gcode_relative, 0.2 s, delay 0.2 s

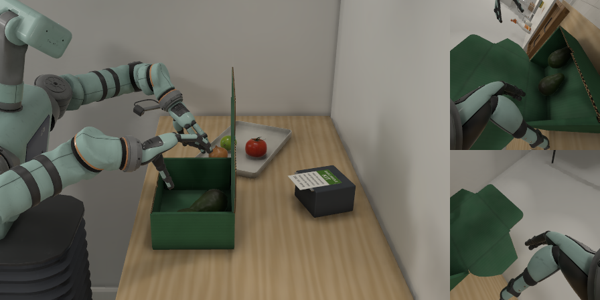R 502 -242 1120, 58 28 -76, 69 32 65, 81, tips 13 -10 103, 18 89 104, 3 90 105. L 496 111 997, 33 1 -95, -57 80 -19, 81, tips 13 8 104, 18 -87 105, 3 -87 105. Base. Camera 571 -1232 1627, 0 90 -43, 100 0 0

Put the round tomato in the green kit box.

T1 G91 G1 X-0.3 Y0.4 Z0.2
T2 G91 G1 X14.2 Y51.3 Z-5.5 A-1.0 B-0.2 C3.4 S80.1
